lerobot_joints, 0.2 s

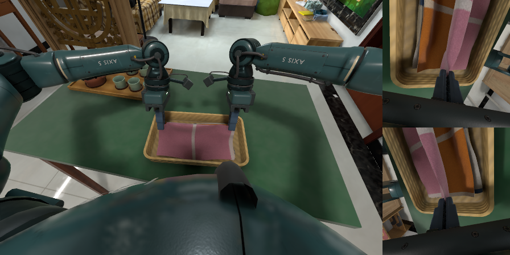R joints 92 15 -101 80 -69 92 -35, 429 -45 73, -35 -5 -94, 93 12 -35, 3. L joints 81 44 -87 101 -78 97 -24, 391 176 66, -35 -5 -94, -93 -12 35, 3. Torso joints 285. Base. Head 12 52. Camera 103 16 456, 60 13 -79, 21 -98 0
{"right_j1.pos": 92.1, "right_j2.pos": 15.3, "right_j3.pos": -100.8, "right_j4.pos": 80.0, "right_j5.pos": -69.2, "right_j6.pos": 92.0, "right_j7.pos": -34.5, "right_grip.pos": 2, "left_j1.pos": 80.7, "left_j2.pos": 43.6, "left_j3.pos": -86.8, "left_j4.pos": 101.2, "left_j5.pos": -78.5, "left_j6.pos": 96.7, "left_j7.pos": -24.0, "left_grip.pos": 3, "t1.pos": 285.1, "forward.pos": 0.0, "left.pos": 0.0, "turn_left.pos": 0.0, "pan.pos": 12.0, "tilt.pos": 52.0}

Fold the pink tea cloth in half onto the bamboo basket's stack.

{"right_j1.pos": 90.8, "right_j2.pos": 13.9, "right_j3.pos": -101.3, "right_j4.pos": 76.4, "right_j5.pos": -70.2, "right_j6.pos": 91.7, "right_j7.pos": -36.7, "right_grip.pos": 4, "left_j1.pos": 79.9, "left_j2.pos": 42.5, "left_j3.pos": -87.2, "left_j4.pos": 98.4, "left_j5.pos": -79.5, "left_j6.pos": 96.2, "left_j7.pos": -25.9, "left_grip.pos": 4, "t1.pos": 285.1, "forward.pos": 0.0, "left.pos": 0.0, "turn_left.pos": 0.0, "pan.pos": 12.0, "tilt.pos": 52.0}
